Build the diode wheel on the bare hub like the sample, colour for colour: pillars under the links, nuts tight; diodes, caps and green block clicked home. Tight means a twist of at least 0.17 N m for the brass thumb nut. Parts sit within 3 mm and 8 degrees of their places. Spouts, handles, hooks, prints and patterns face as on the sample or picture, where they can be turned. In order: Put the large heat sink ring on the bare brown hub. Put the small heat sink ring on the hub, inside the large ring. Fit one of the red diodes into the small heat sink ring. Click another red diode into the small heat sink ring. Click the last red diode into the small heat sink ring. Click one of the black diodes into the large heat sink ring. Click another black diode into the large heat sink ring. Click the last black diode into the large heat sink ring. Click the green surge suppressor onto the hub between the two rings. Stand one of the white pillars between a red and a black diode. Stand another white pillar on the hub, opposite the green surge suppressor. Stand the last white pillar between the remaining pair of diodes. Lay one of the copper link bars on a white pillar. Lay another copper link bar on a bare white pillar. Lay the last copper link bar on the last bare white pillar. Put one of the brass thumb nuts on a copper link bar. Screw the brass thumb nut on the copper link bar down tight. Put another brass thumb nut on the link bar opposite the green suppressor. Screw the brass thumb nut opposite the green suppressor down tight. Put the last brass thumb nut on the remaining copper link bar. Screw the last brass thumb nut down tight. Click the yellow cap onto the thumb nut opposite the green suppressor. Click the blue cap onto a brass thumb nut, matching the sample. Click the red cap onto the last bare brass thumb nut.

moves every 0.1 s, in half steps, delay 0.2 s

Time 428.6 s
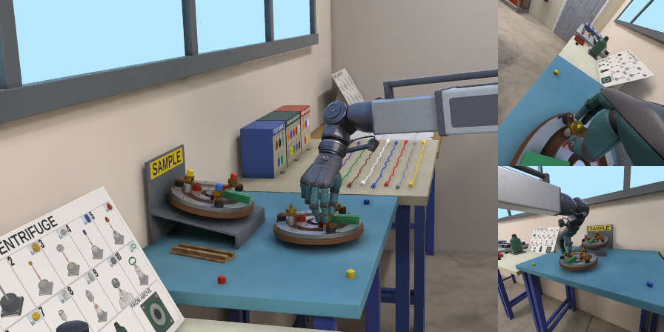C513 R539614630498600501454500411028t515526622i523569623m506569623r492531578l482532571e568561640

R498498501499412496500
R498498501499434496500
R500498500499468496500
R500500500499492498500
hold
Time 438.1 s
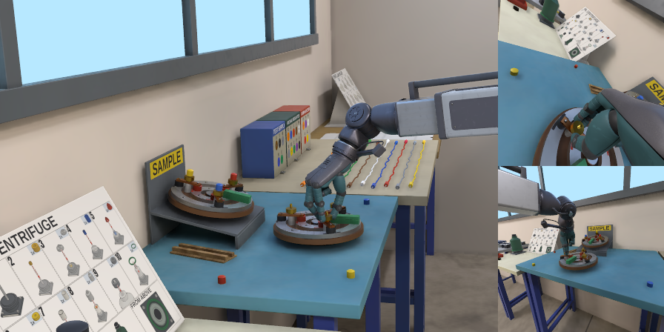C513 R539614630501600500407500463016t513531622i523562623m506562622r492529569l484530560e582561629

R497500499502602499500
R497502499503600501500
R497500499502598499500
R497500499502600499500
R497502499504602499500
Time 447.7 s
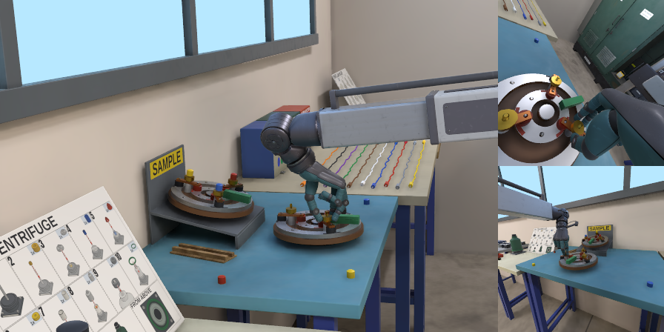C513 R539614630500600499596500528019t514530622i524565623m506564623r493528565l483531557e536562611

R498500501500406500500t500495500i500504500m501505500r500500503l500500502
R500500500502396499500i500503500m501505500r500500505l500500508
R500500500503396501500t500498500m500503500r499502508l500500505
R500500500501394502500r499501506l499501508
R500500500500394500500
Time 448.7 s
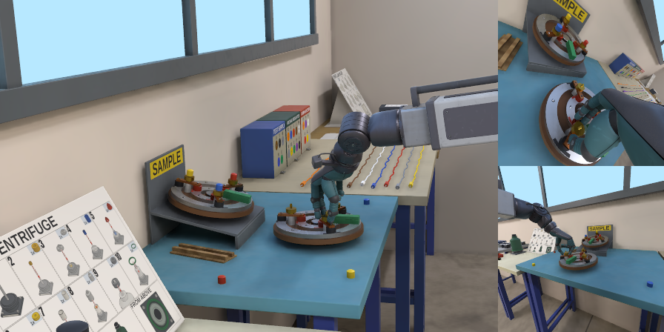C513 R539614630501600499452501588026t516528621i524569623m506569623r492530576l482532567e575560597

R499500503499404503500l500500501
R499502503499402503500l501500501
R499500503498398501500i500500501
R496500501498394501500
R496500501496394501500
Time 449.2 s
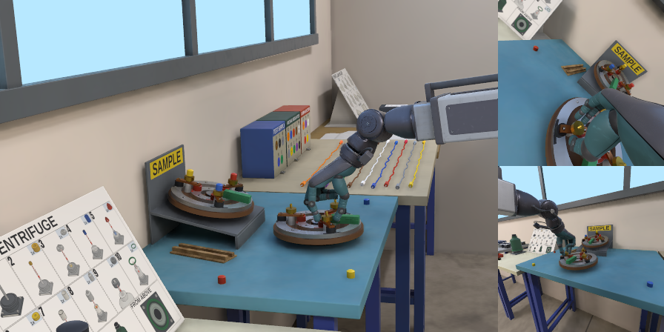C513 R539614630501600501401501515028t515526622i524569622m506569623r492531578l482532570e587561613

R498498501496394501500
R498498501498394501500
R499500503497394499500
R499500503497394497500
R498500501497394497500
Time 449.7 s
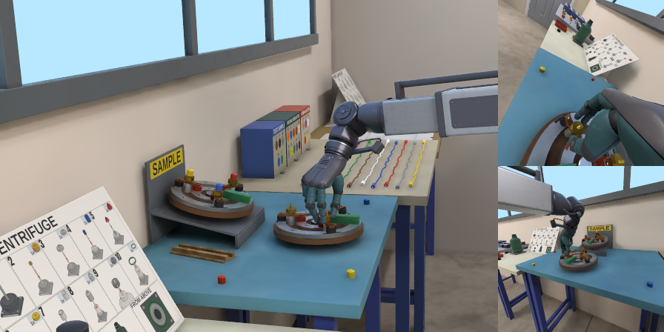C513 R539614630499600502434501425028t515526622i524569623m506569623r492531578l482532571e576561635

R498500501497396499500
R498500501497404499500
R498500501499416496500
R496500499499444496500
R494500500499476498500t494500499
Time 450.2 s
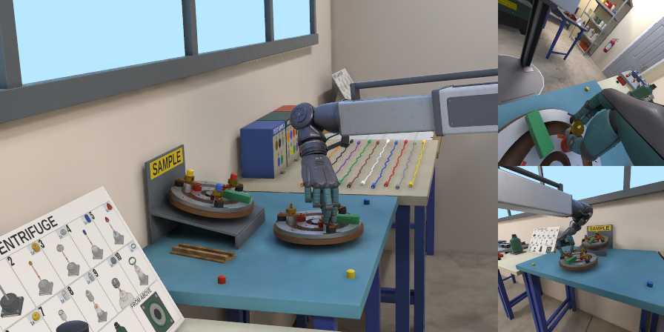C513 R539614630498600500514501401029t518526622i524569623m506569623r492531578l482532571e552561643

Rt491500499
R497502499497498499500t496500500
Rt500500501
Rt502500500i500496499m500499500
R501498502500502500500t501504500i500493499m500496500
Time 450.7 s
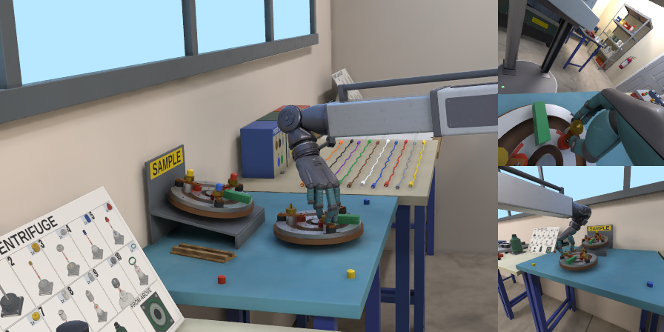C513 R539614630499600500539500408028t513526622i524569623m506569623r492531578l482532571e545562641

R501500502500504500500t501506500m500495500
R500500500500506500500i500499500m500495500
R498500501500508500500t501505500i499502500m500495500
R499500503500510500500t501500499m500495500
R500500500500516500500t501502499i499500500m500499500
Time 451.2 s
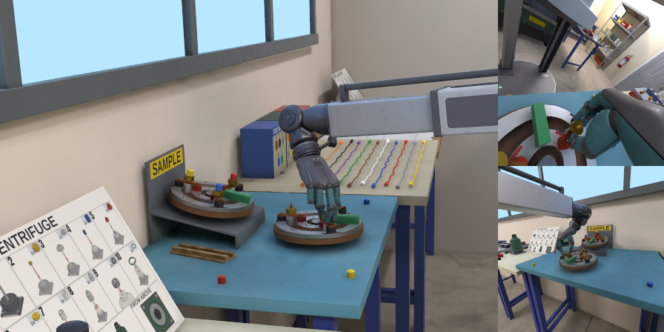C513 R539614630499600500536500407020t514530623i524565623m506564623r492531578l482532571e546562641

R500500500500532500500t501509497i500495499m500496498r500500498l500500499
R501500502500550500500t502516495i499492499m499493497r500499496l501499497
R500502500500572500500t503518494i499492498m499492496l502499496
R500502500500592500500t504518493i499492498m499491496r500499496l502500496
R500500500500600500500r500499496l502500496
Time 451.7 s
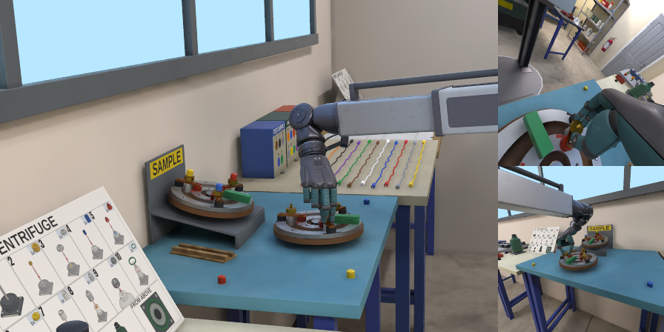C513 R539614630500600500505500400016t514532622i523564623m506562623r492531576l482531569e552562643

R500500500500602500500m500493497r500499496l501499496
R499502498501604502500r500499496l501499496
R499502498501604502500r500499496l501499496
R499500498501604502500r500499496
R499500496501604502500t504518494r500499496l500500498
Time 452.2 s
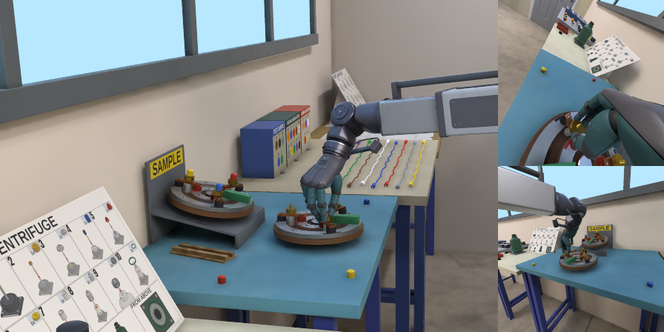C513 R539614631501600500422500437015t514532621i524564622m506561622r492529571l483530562e574561637

R499500496501604502500r500499496
R497500497503604501500
R497502497502602499500r500500497l501501499
R497500497503598501500
R495500497503598501500
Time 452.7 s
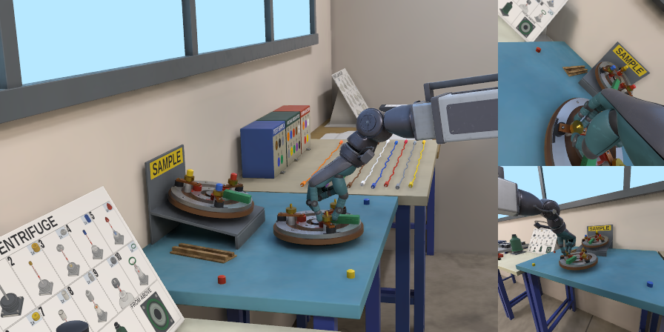C513 R539614630501600499405501530015t513532622i524563622m506561622r492528566l483530559e587561615

R495502497502602499500
R496502499502604499500t506518493r499501498l500500499
R494500500502604499500
R494500500502602499500
R494500502501604497500
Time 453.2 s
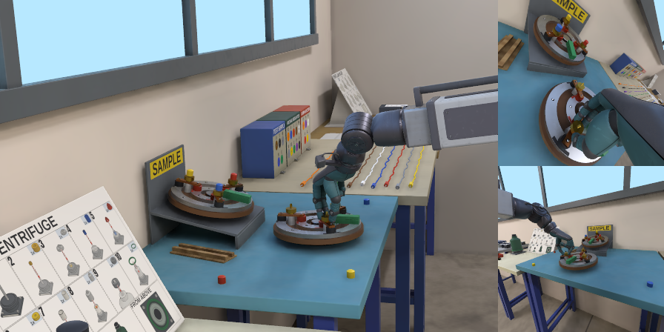C513 R539614630500600498469501595015t513532622i524564622m506562622r492529565l483531557e576561597

R494500502501604497500
R494500502501604497500
R495500504499602498500
R495500504499604498500t507517494i498492498m500492497r500500498
R495500504499596498500
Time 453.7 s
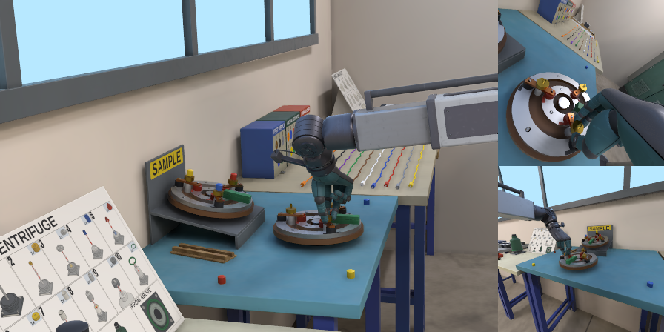C513 R539614630499600499561501579015t513533622i524564622m506562622r492529564l483531556e552561597

R496500506499584498500
R497500505499558498500
R497500505499526498500
hold
hold
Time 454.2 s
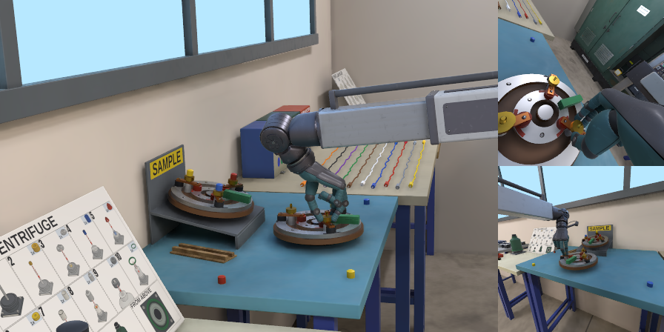C513 R539614630499600500598501520016t514533622i523564623m506562622r492529564l483531556e536562611

R499500504498498501500t504512496i499493499m500494498r500500499
R499500504500496500500t501504499i500498499m500498499r500500499
R497500505500490500500t500499500i500501500m500501500r499500500
R497500505500484500500r499500500
R499500504500470500500i500501500m500501500r500500499
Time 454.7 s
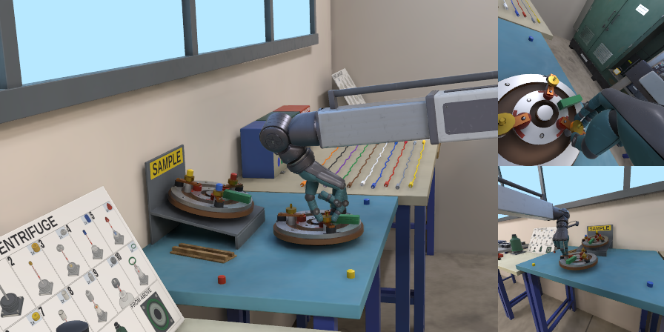C513 R539614630500600500598501521017t514532622i523565623m506562623r492529564l483531556e536562612

R499500503500452500500t501499500i500501500m500501500r500500499
R498500501500428500500t501497500i500503500m500503500
R498500501500406500500t500496499i500503500m500504499
R500500500502396499500t500497500
R501500502502396499500t500497500i501500500m500502500r500500503l500500503
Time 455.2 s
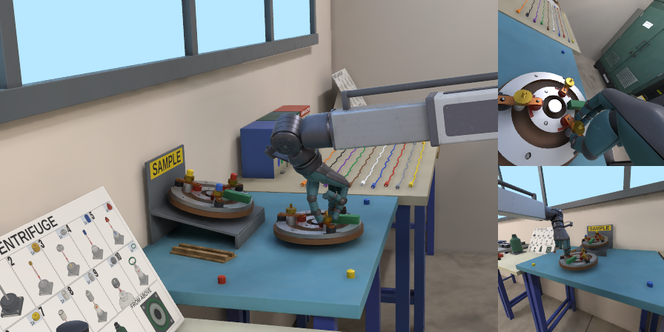C513 R539614630500600499578501563024t515529622i523568623m506567623r492529564l483530556e541561604

R500500500501396502500t500499500i500499500l500500508
R500500500501396502500r499501509l500500507
R500500500501394502500
R500500500501396502500i500501500r499502506l500501502
R500500500499398503500r500501503l500501502
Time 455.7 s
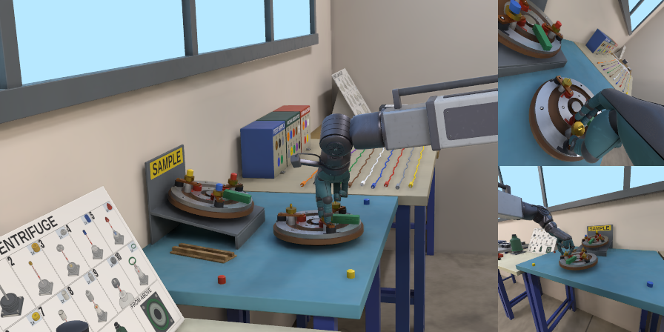C513 R539614630501600499490501599027t515526621i523568623m506569623r492529571l482530563e565561595

R500500500499400503500t500498501r500501502l500501505
R501502502501402502500
R499502503499404503500m501503501
R497500503498402501500
R499500503498398501500r500500501l500501502
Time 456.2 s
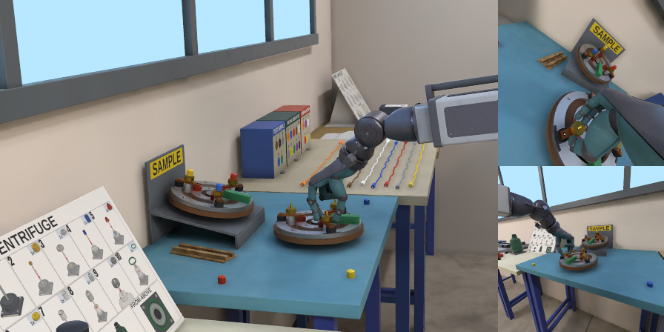C513 R539614630501600500418501557028t515525622i523569623m506567622r491531576l482531567e585560605

R499500503496396501500t500501500
R498500501496396501500r500500501l500501502
R498500501496394501500
R498500501497394499500l500500502
R496498501497394499500
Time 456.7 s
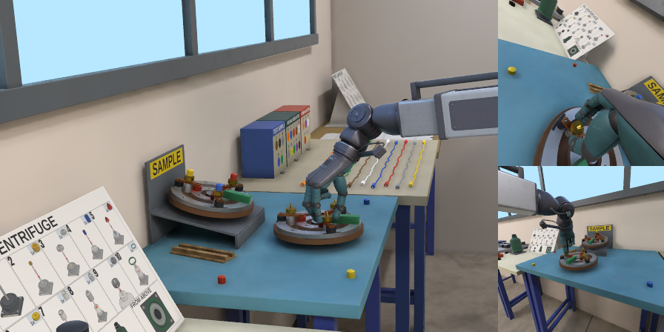C513 R539614630500600501406501466029t515526622i523569623m507570623r491531578l482532569e583561627

R498500501497394499500
R498500501497394497500
R498500501497396497500
R498498501499404496500
R498498501499416496500
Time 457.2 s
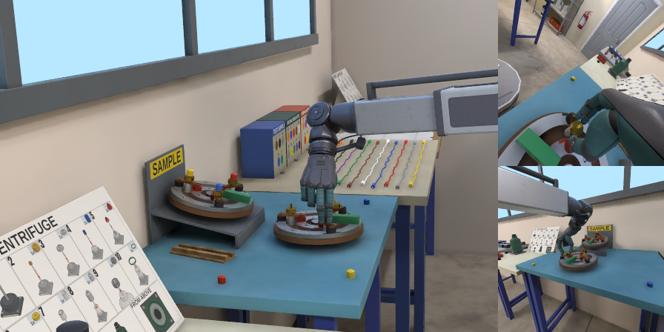C513 R539614630498600501488501401029t515526622i523569623m507570623r491531578l482532570e561561642

R496500501499444496500
R496500499499476498500t492500499
Rt490499500
Rt488499500
Ri500501500m500499500
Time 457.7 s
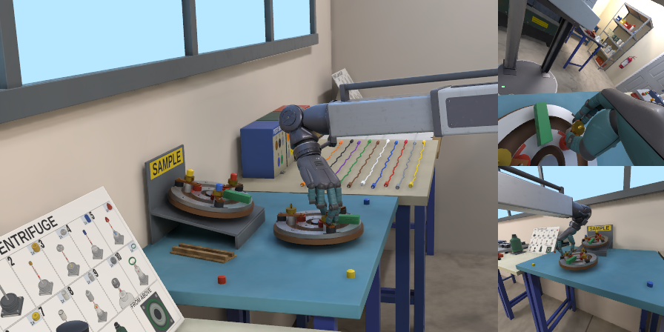C513 R539614631499600500539501408028t522526622i523570623m507570623r491531578l482532570e546562641

Rt492503500i500497500m500495500
R493500498500504500500t493505500i500496500m500494500
R493500498500506500500m500494500
R495500497497506499500t493506499i500496500m500499499
R495500497497510499500t493507499i500496500
R496502499498516501500i500496500
R497502499500532500500t493508499i500501500
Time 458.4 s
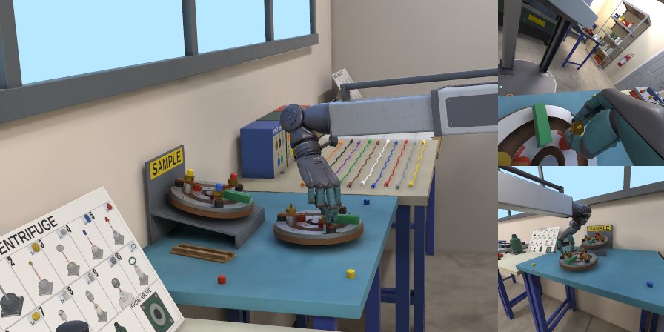C513 R539614630499600500535501406024t522527623i523566623m507566624r491531578l482532570e546561641

R497502497500550500500t494508499
R497500499498570501500t498504498i500496499
R498500501498588501500t500514495i499491498m499495498r500500497l501500498
R499502498498598501500t502522491i498487497m499491497r500499496l502499496
R499500498498602501500t503525489i498486497m499490496r500499496
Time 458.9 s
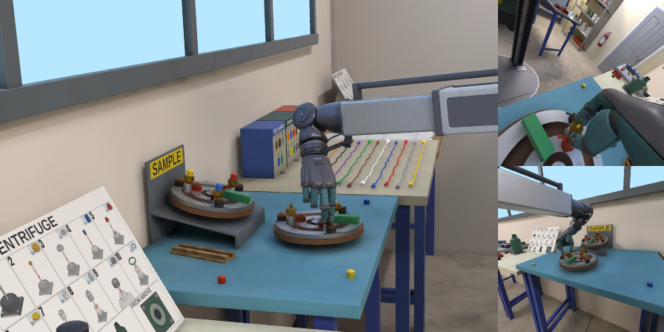C513 R539614630499600501505501400020t516530623i524566623m507566622r491531578l482532570e556561643

R499500498500602500500t504525489m500492497r500499496l502499496
R497500499500600500500r500499496l502500496
R497500499501600502500i497488497r500499496l501499496
R497500499501602502500t507525490r500499496l501499496
R497500499500602500500r500499496l500500497
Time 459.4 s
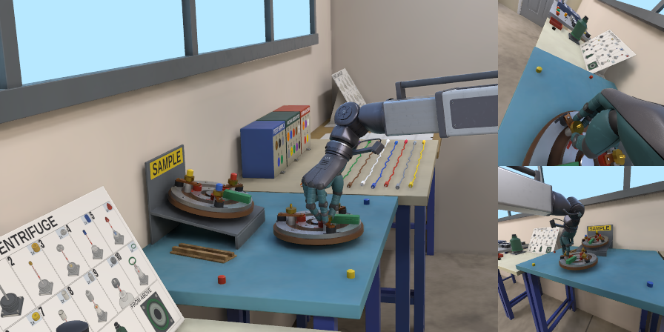C513 R539614630501600500418501443015t513532622i525562623m506562621r492530573l483531564e578561633

R496500499500600500500t508525489r500499496
R496500499503598501500t508526489r500499496l500501498
R496500499503598501500t508525489r500500496l500501498
R496500499500598500500
R496500499500600500500
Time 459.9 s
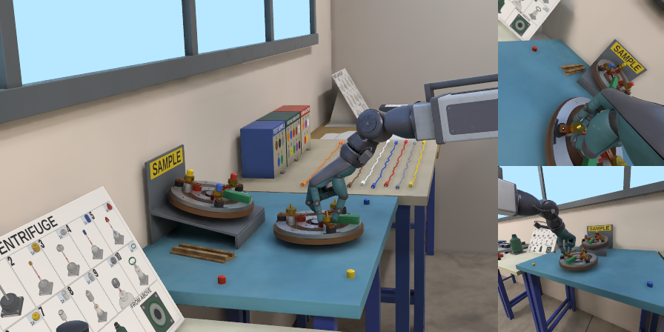C513 R539614630501600499406501534015t513532622i524562623m506562621r492528568l483530559e587561611

R496500501502602499500t508525489r500500497l501500499
R496500501504602499500
R496500501501602497500
R496500501501602497500
R497500503501596497500t509525489i497488497r500501498
